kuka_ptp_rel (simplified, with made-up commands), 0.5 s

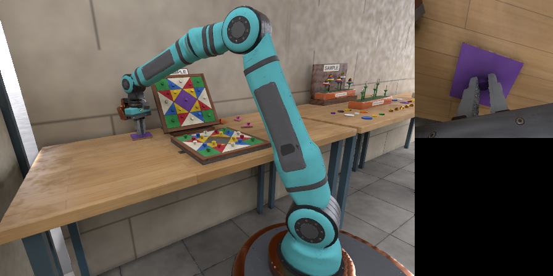R joints -18 18 92 0 70 0, 785 228 24, 0 -1 -100, -31 95 0, 15. Camera -183 603 286, 75 -60 -29, -63 -77 -4

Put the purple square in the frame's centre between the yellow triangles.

PTP_REL {A1 -2.89, A2 -3.20, A3 -1.67, A4 -0.05, A5 4.73, A6 8.96}
GRIP(12.0)
